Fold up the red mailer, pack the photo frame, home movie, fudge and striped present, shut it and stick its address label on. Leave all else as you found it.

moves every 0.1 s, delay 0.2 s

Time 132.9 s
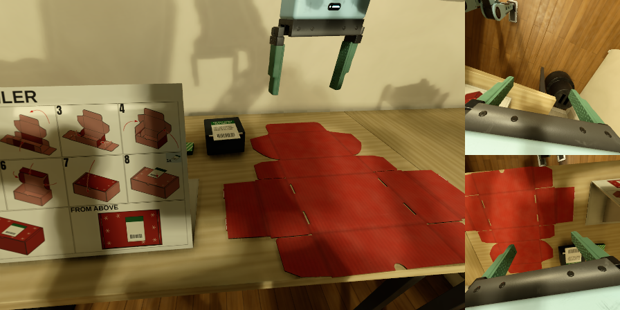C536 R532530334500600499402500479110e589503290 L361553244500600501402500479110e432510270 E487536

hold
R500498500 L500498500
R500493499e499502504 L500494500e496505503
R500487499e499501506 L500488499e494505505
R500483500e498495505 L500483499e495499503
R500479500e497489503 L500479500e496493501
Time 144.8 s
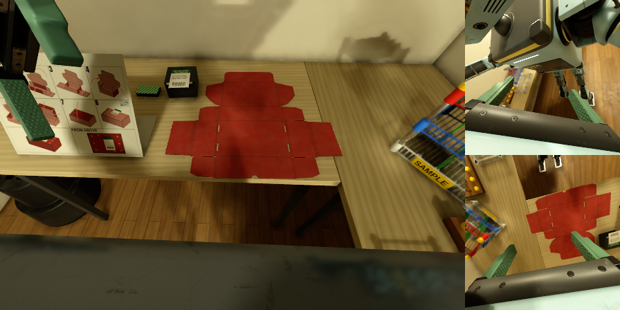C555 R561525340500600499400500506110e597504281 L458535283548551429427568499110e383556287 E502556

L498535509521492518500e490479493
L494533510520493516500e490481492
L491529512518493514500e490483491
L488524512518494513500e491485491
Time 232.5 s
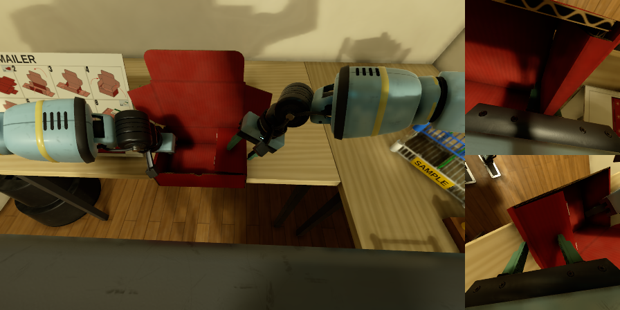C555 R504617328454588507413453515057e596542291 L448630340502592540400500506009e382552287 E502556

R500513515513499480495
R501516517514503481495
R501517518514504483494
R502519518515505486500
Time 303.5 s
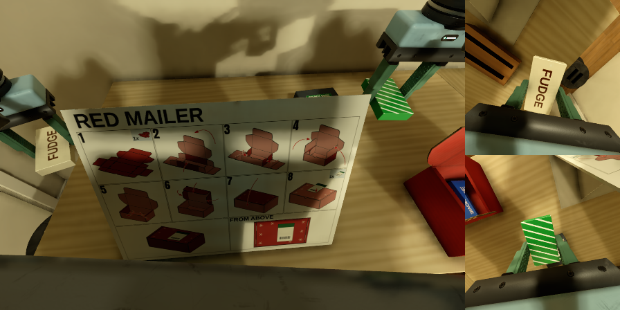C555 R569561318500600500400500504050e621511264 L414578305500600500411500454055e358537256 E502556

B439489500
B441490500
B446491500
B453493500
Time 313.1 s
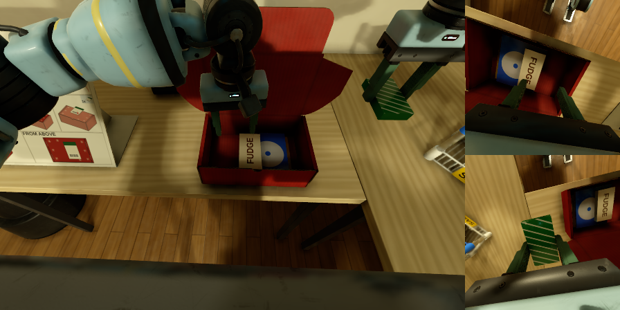C555 R569561318500600500400500504050e621511261 L500581318505600499400505494062e422537301 E502556

R457526497500502500500 L471493501494479492500e464501485
R447532498 L474496504494479493500
R446532499500501500500e468502529 L474495504494480493500
R446530500e464503529 L475495503494480493500
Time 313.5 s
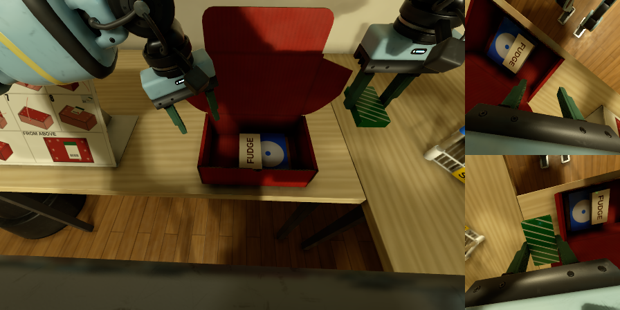C555 R559567317500600500400500506050e617511266 L482575318519598498409516462062e400538295 E502556

R449530500e463505527 L475495504494480493500
R463536501 L475495504494480493500
R479542501 L476494505494479493500
R491542501 L481494508493480493500
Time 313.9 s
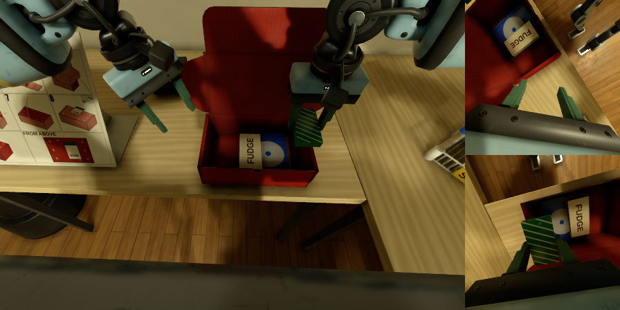C555 R536581317500600500400500507050e602513279 L471573320530595496427520434062e388540288 E502556

R496537500 L486493512492481492500
R499528500 L489493515491481492500
R500519501500500500507 L491493516490481492500
R500510501e499502501 L492493518490482492500
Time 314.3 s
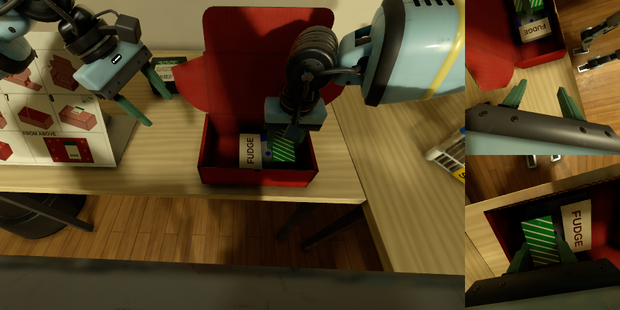C555 R529598317500600500400500507050e596522285 L463570323541591497453518413062e379541281 E502556

L495493521490482492500
L504495528491482492500
L511498532491483493500
L508500522494489496500
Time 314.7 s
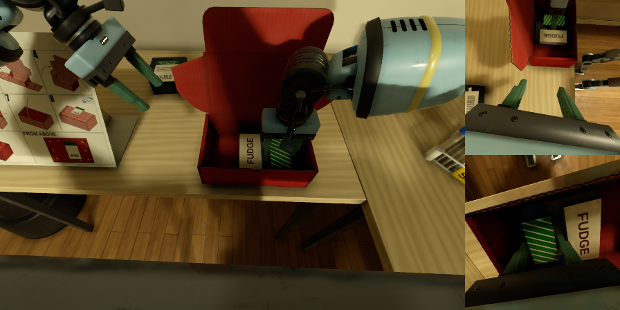C555 R529604318500600500400500507057e596524286 L459567332553585496482507402062e379542281 E502556

L503500508
hold
hold
hold
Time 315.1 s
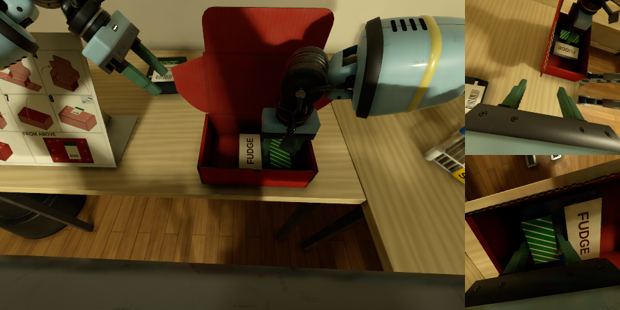C555 R529604318500600500400500507057e595524285 L463567341559581497498498400062e383543284 E502556

hold
R501482499
R501463499
R502450498500505500500
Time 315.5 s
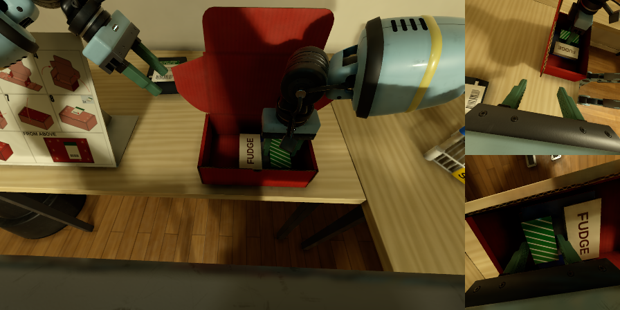C555 R530603317500600500400500507057e595524285 L463567341558581498498499400062e383543284 E502556

R503445497500510500500e505471488
R504445495500519501500e504469486
R503450493500527501500e503472486 Le499497499
R503452493499530500500e500473487 L500500500
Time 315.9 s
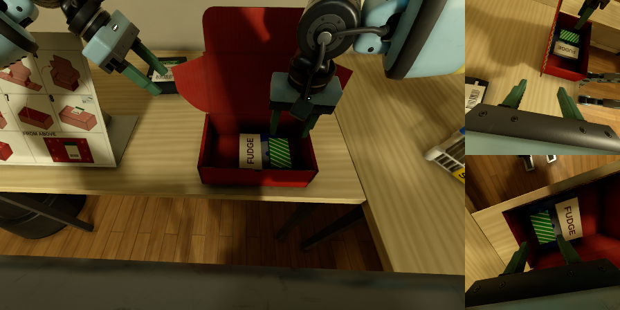C555 R531580317500600501402500518057e598514281 L463566341558581498498499400062e383543284 E502556

R502453494499531500500e499476488
R501455498500531500500e499486493 L503501500
R501458502500530500500 L506501500
R501459505500530500500e493488496 L507501501
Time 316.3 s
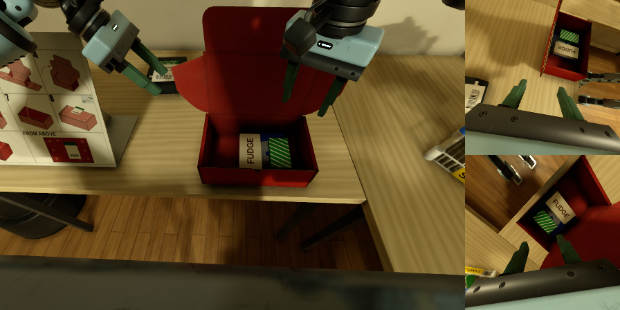C555 R532562314500600500416500555057e599502275 L463566341558581498498499400062e383542284 E502556

R500459505500530500500e491490498 L506501501
R500461507500530501500e489487497 L506500500
R501463512500530501500 L507500500
R501467520500530500500 L507501500
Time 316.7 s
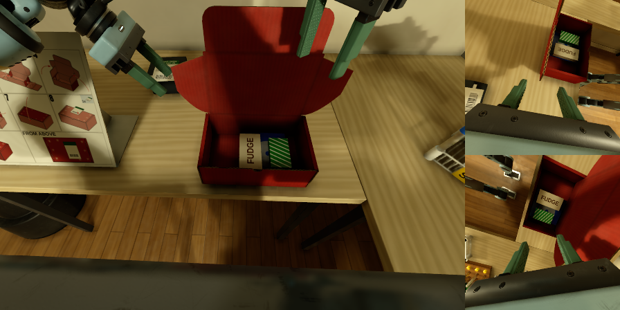C555 R532541316500600500455500589057e596497274 L466567341558581498498499400062e384542285 E502556

R501473529500529500500 L507501501
R500486539499521500500 L506502501
R499497545497513500500 L506501501
R497513535498507500500 L506501500
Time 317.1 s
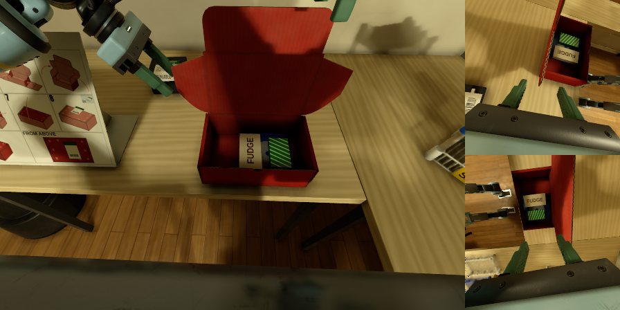C555 R532527327500600500497500600057e588492274 L469567341558581498498499400062e386542287 E502556

R495528517 L506501500
R495537504500500499500e505511506 L507501499
R495538500e507510504 L507500500
R495527500 L504500501
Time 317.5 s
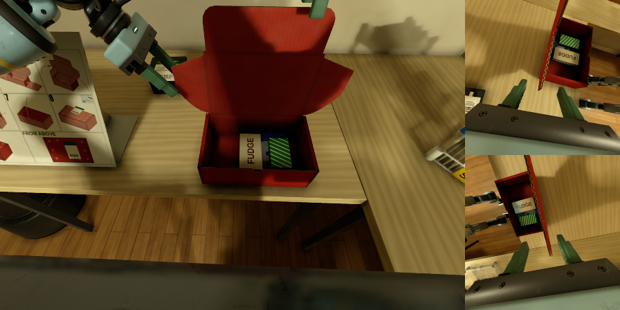C555 R531535339500600497507503600057e578496280 L471568341558581498498499400062e387543287 E502556

R498512500
L500500500
L501500499
R500500500500500500497 L501500499500500500497
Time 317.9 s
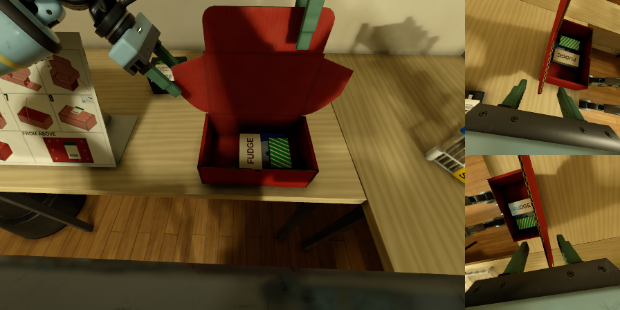C555 R530544338500600497507503600057e580499282 L473568341558581498498499400062e389543288 E502556

L500500500
R500500500500500500497 L499500500500500500497
hold
R500499500500500501497 L500500500500500500497
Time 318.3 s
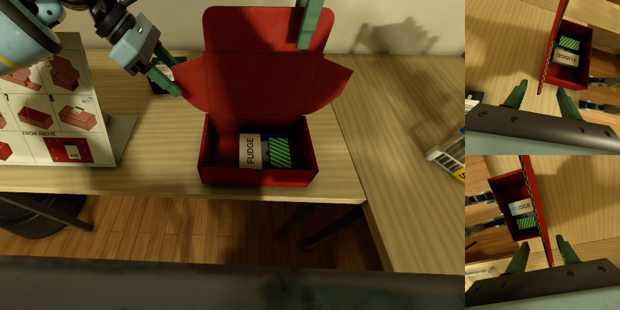C555 R530544338500600497507503600051e580500282 L473568341558581498498499400056e388543288 E502556

hold
R500500500500500500497 L500500500500500500497
L500500500
R500500500500500500497 L500500500500500500497
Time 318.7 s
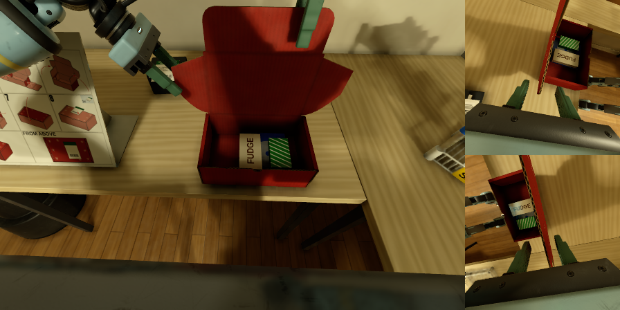C555 R530544338499600497507503600045e580500282 L473568341558581498498499400050e388543288 E502556

hold
R500500500500500500497 L500500500500500500497
hold
R500500500500500500497 L500500500500500500497
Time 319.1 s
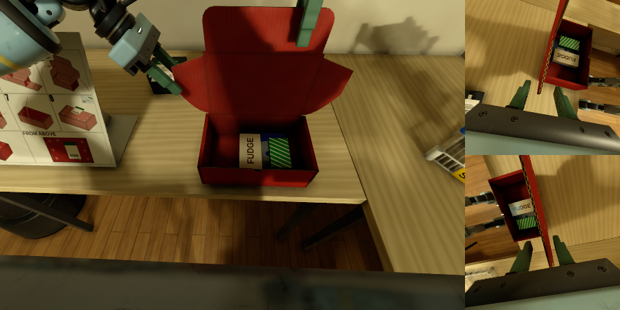C555 R530544338499600497507503600039e580500282 L473568341558581498498499400044e388543288 E502556

hold
R500500500500500500497 L500500500500500500497
hold
R500500500500500500497 L500500500500500500497
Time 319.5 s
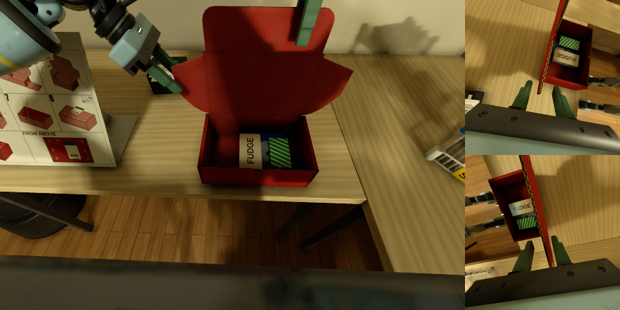C555 R530544338499600497507503600036e580500282 L473568341558581498498499400041e388543288 E502556

hold
R500500500500500500497 L500500500500500500497
hold
R500500500500500500497 L500500500500500500497
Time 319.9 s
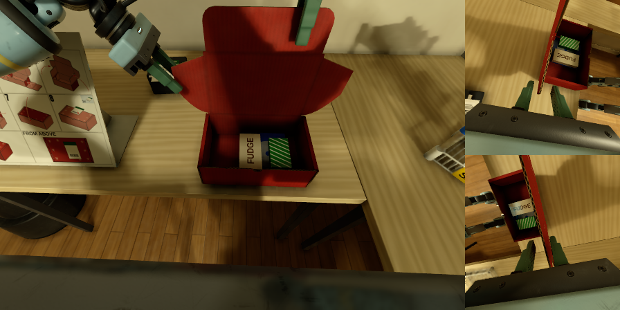C555 R530544338500600497507503600027e580500282 L473568341558581498498499400032e388543288 E502556

hold
R500500500500500500497 L500500500500500500497
hold
R500500500500500500497 L500500500500500500497
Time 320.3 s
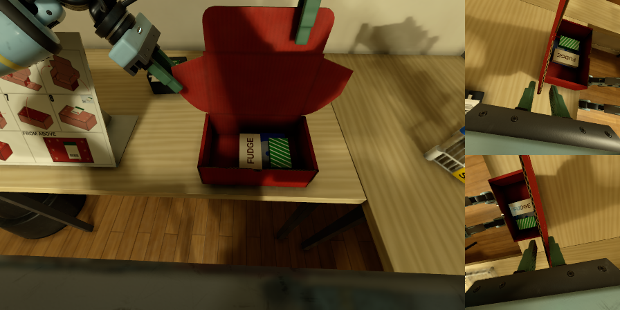C555 R530544338500600497507503600021e580500282 L473568341558581498498499400026e388543288 E502556

hold
R500500500500500500497 L500500500500500500497
hold
R500500500500500500497 L500500500500500500497
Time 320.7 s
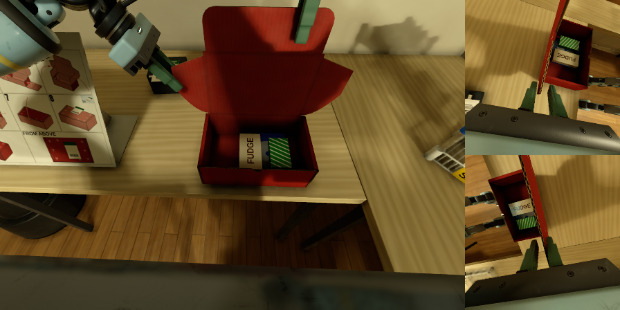C555 R530544338500600497507503600015e580500282 L473568341558581498498499400020e388543288 E502556

hold
L500500500500500500497
hold
L500500500500500500496
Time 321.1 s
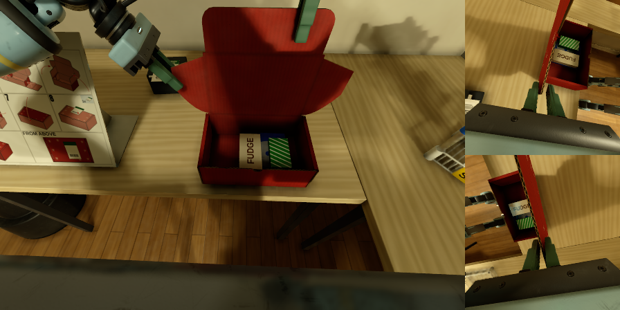C555 R530544338500600497507503600012e580500282 L473568341558581498498499400014e388543288 E502556

hold
R500500500500500500497 L500500500500500500497
hold
R500500500500500500497 L500500500500500500497
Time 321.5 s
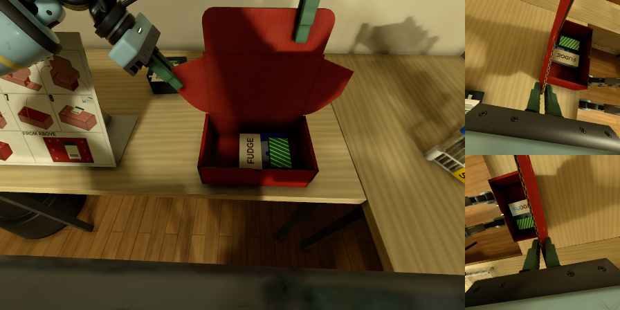C555 R530544338500600497507503600011e580500282 L473568341558581498498499400004e388543288 E502556

hold
hold
R500501499508500499500
R500501499518500499500 L500500501498500500500
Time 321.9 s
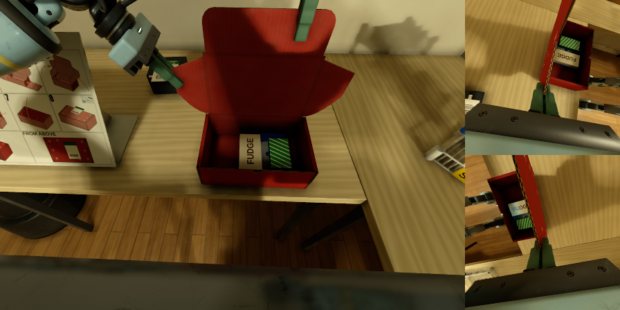C555 R530544339500600497507503600003e580500282 L473568341558581498498499400002e388543288 E502556

R500502498523500498500e528492485 L501500502497500500506
R500502498525500498500e528500489 L501500502497500500500
R500503499525500499500e526507493 L501500502497499500500
R500503499525500499500e523512496 L500500502497499500500
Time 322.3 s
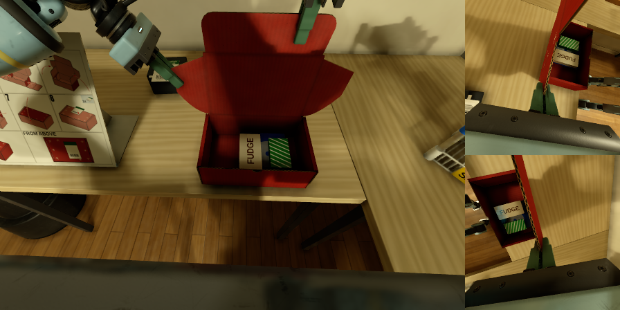C555 R530544338502597524507476597003e588497278 L473568342558581496498497400002e389543289 E502556

R500503500525500499500 L500501502497500500500
R500504500525500499500e514508497 L500501502497500500500
R500504500525500498500e512514502 L500501501497500500500
R500504501526500498500 L501501501497500500506
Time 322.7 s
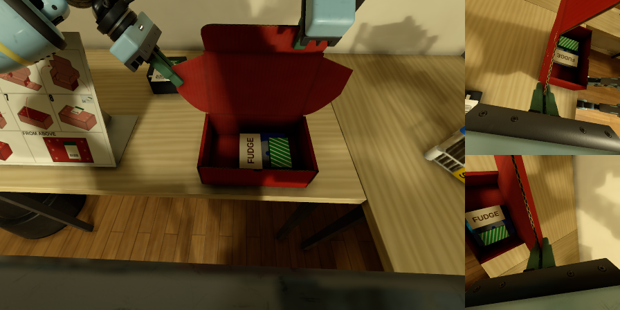C555 R529545337504581558505442581003e598500274 L473568342558581494498494400002e391542290 E502556

R500504502526500499500 L501501501496500500500
R500504501525501499500 L500501501
R499502500518501499500 L500501501497500500500
hold
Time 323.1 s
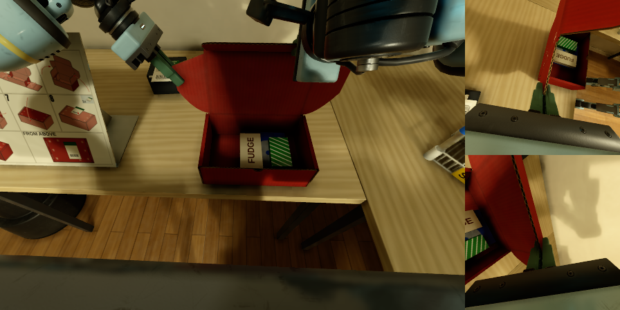C555 R530548337505554584503416554003e602505275 L473568343558581491498490400002e392542291 E502556

hold
R501497504488500500540
R502495506475501501540
R507495505470501501540
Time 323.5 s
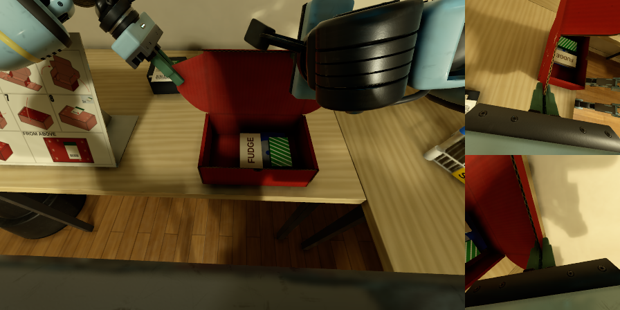C555 R529548336505547588503411546003e601507276 L473568343558581490499489401002e393542291 E502556

R513494503470500501536
R527494502472500502500
R540496502473500502500
R547502502475499504500e518509492
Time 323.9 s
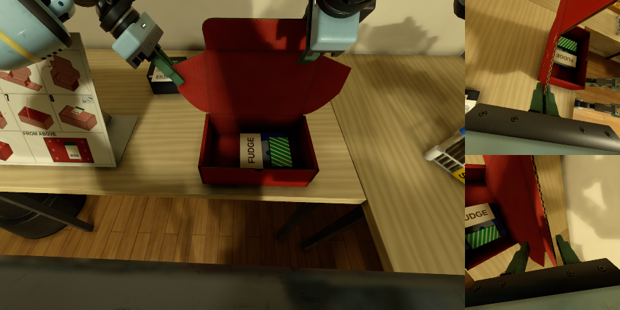C555 R534546338505580560505440580059e602504274 L473568343558581490499489401002e393542291 E502556

R545507502477498507500e518512493
R537512503476498511500
R529515503475499515500
R525517502475499516500
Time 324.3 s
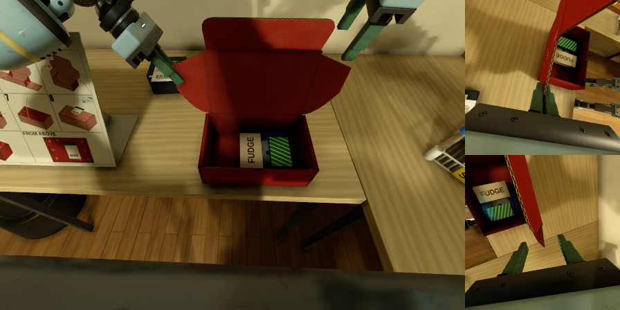C555 R553547339495596526507474596060e609508271 L473568343558581490499489401002e393542291 E502556

R522518502478498516500
R508524500487499514500
R495531498496501513500
R489533497500501512500
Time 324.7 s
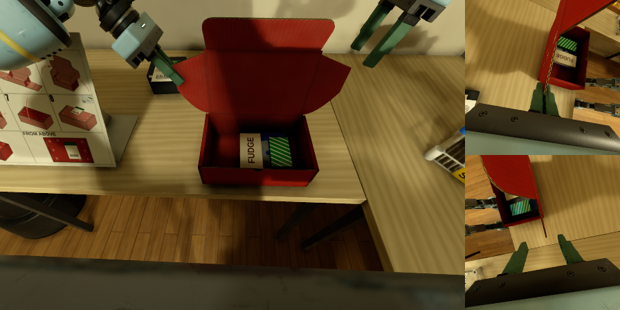C555 R563554340471595493507510599060e610517275 L473568343558581490499489401002e393542291 E502556

R489531497501501511500
R493519498501501507500
R498506500
hold
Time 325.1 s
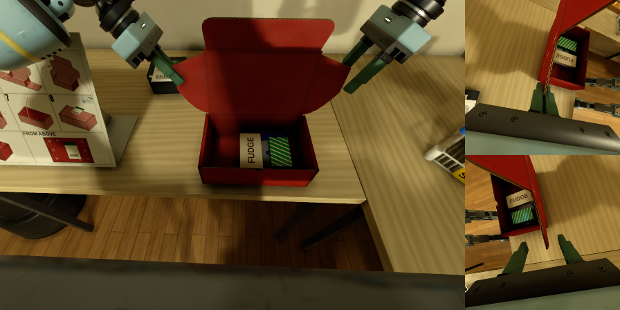C555 R559567339456589492507512599060e615528273 L473568343558581490499489401002e393542291 E502556

R500500500
R500500500500500500497 L500500499500500500507
hold
R500500500500500500497
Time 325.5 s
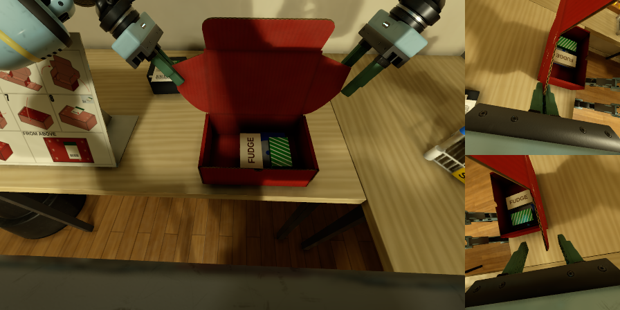C555 R559568338454588493507511599060e616529273 L473568343558581490499489401002e393542291 E502556

hold
R500500500500500499497
hold
R500500500500500500497
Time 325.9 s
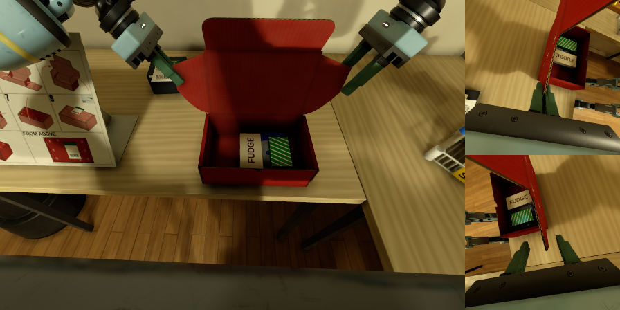C555 R559568339454588493507511599051e616529273 L473568343558581491499489401002e393542291 E502556

hold
R500500500500500500497
hold
R500500500500500500497
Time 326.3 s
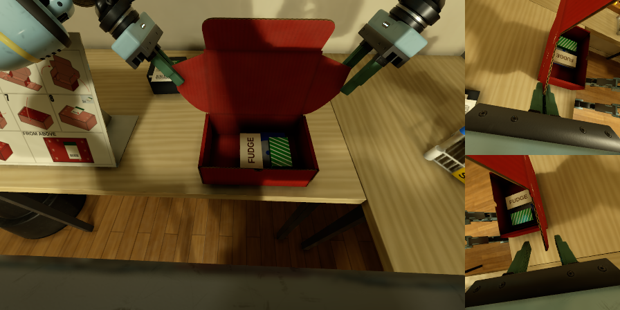C555 R559568339454589493507511599045e616529273 L473568343558581491499489401003e393542291 E502556

hold
R500500500500500500497
hold
R500500500500500500497
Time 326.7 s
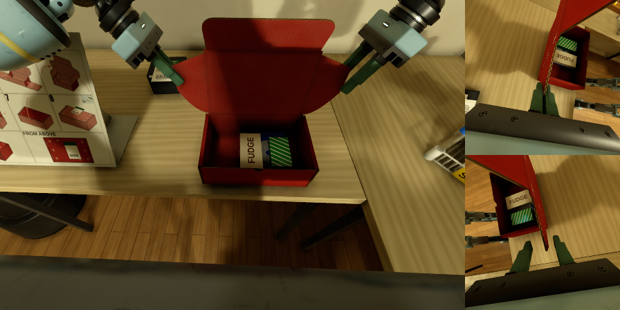C555 R559568339454589493507511599039e616529273 L473568343558581491499489401003e393542291 E502556

hold
R500500500500500500497
hold
R500500500500500500497
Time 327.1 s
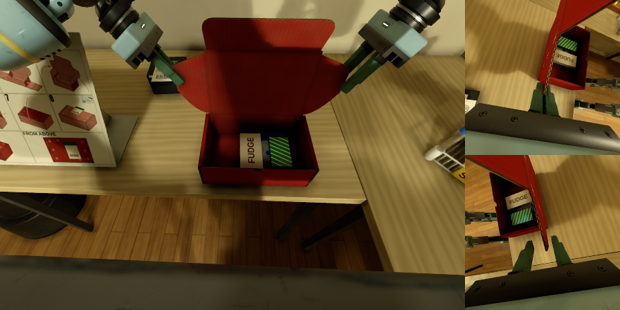C555 R559568339454589493507511599036e616529273 L473568343558581491499489401003e393542291 E502556

hold
R500500500500500500497
hold
R500500500500500500497
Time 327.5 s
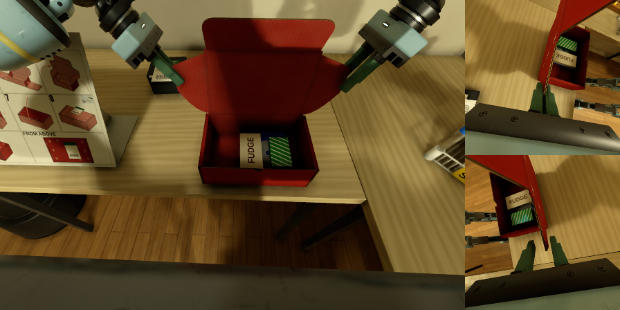C555 R559568339454589493507511599027e616529273 L473568343558581491499489401003e393542291 E502556

hold
R500500500500500500497
hold
R500500500500500500497
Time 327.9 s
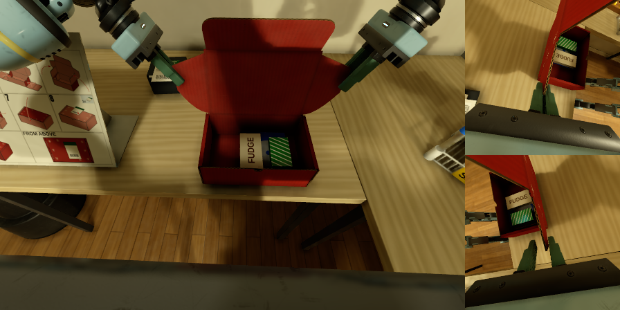C555 R559568339454589493507511599021e616529273 L473568343558581491499489401003e393542291 E502556

hold
R500500500500500500497
hold
R500500499500500500497
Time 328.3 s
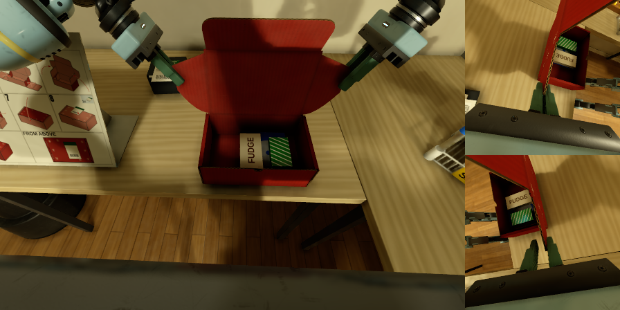C555 R559568339454589493507511599015e616529273 L473568343558581491499489401003e393542291 E502556

hold
R500500500
hold
R500500500500500500497
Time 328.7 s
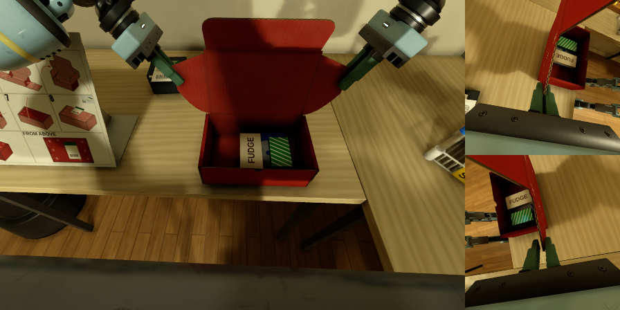C555 R559568338454589493507511599012e616529272 L473568343558581491499489401003e393542291 E502556

hold
R500500500500500500497
hold
R500499498500502500500 L501500499500498500500
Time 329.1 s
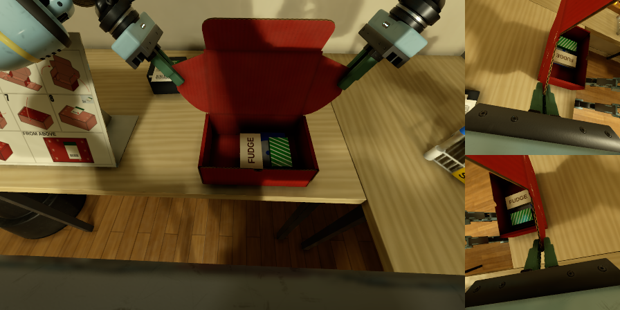C555 R559568339454589493507511599004e616529273 L473568343558581491499489401003e393542291 E502556

R498499493502512499500 L501500494502489501500
R497499487504522498497e523492475 L502500487504479501500
R495499483505526499500 L503500483505475501500
R494499483505527500500 L505500483505474501500
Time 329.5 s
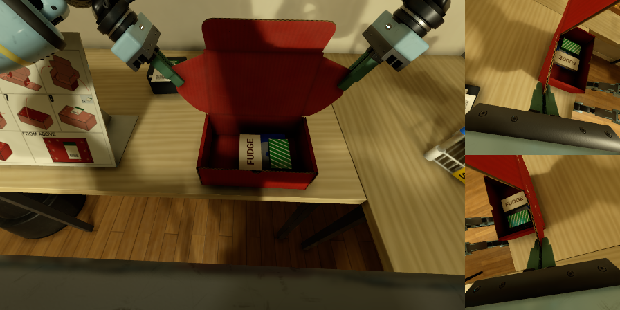C555 R559568337455589501520509598003e619529270 L473568341558582499510491401003e390542289 E502556

R493500486506527502507 L506500485504474500500
R492500487507527503500 L507500486504475500500e492491493
R491500487508527504500 L508500486504475500500e498490498
R490500488508527505500 L510501487504474499500e503491503
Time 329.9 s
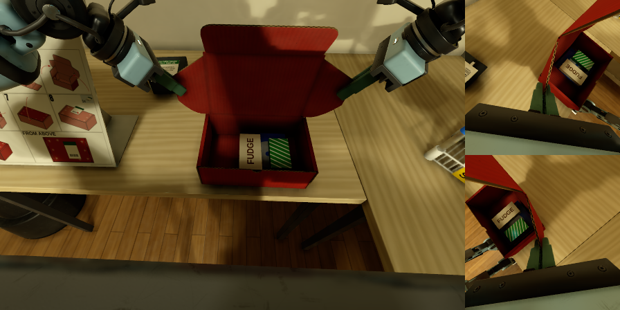C555 R556568329461589526557501582003e628526258 L474568334551581527548499412003e381540282 E502556

R490501490509527505500 L510502488504474498500
R490501491509525504500 L510501489504476498500
R494500494506516503500 L506500493502485499500
hold
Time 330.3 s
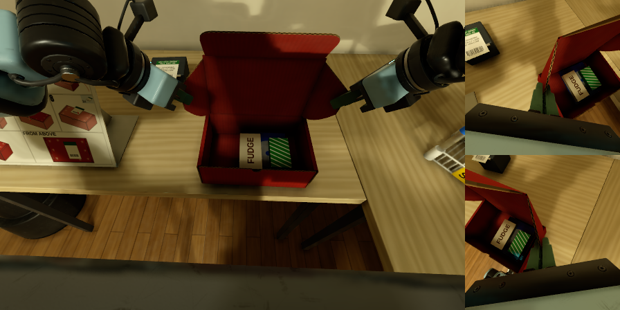C555 R553569325471583547582497557003e631525253 L477569329539579548575503434003e382537283 E502556

R500500501
hold
hold
hold
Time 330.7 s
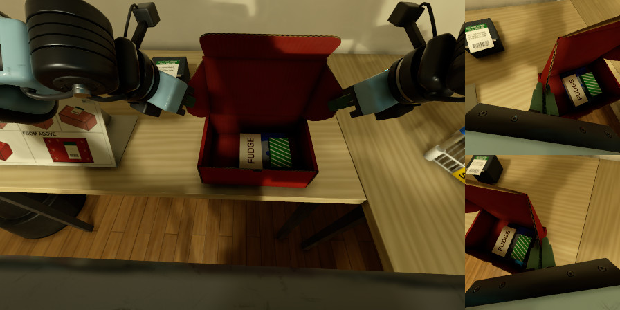C555 R551569323476580554589496545003e631525254 L479569327533577554583504444003e385536285 E502556

L500499500
L500498500
hold
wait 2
L500499501
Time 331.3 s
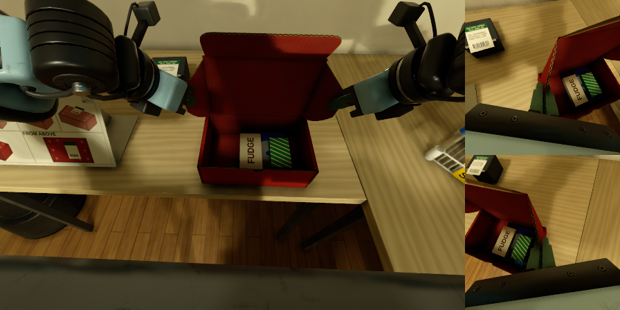C555 R551569323476580554589497545003e631525254 L479569327533578554583504444003e385536286 E502556

R500500502 L500499502 B498500500
R500500504 L500499504 B497500500
R500500505 L500499504 B495500500
R500500507 L500499506 B493500500
R501500509 L500499508 B491500500
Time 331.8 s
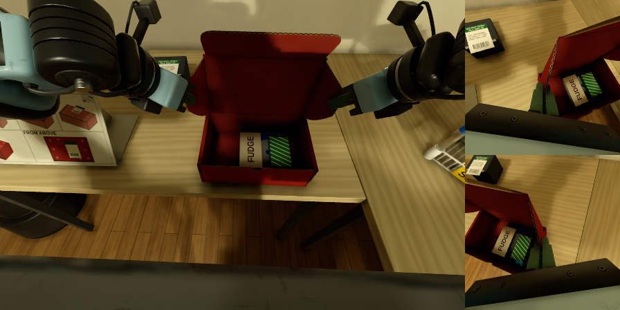C555 R551569324476580554589497545003e631525254 L479569329533578554583504444003e385536286 E502556

R501499510 L500499510 B490500500
R501499511 L500499511 B489500500
R500500512e494495506 L499500512 B488500500
R500500513e495497506 L499500513 B487500500
